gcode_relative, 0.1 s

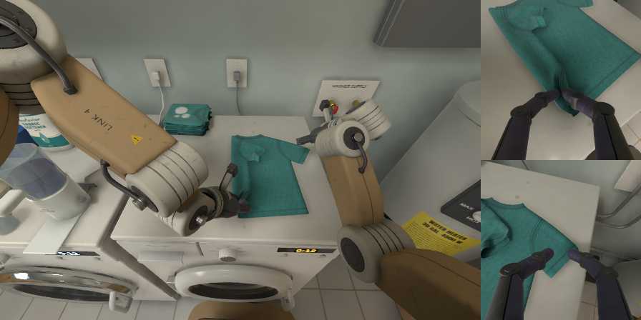R 590 -189 72, 62 18 -76, 27 -96 0, 20, tips 0 -19 146, 0 18 146. L 385 25 36, 56 -32 -77, -50 -87 0, 4, tips 0 11 146, 0 -10 146. Base. Head 3 46. Camera 106 4 476, 69 4 -72, 5 -100 0

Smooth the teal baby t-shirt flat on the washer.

T2 G91 G1 X0.1 Y0.3 Z-2.1 A0.0 B-0.2 C0.0 S4.1
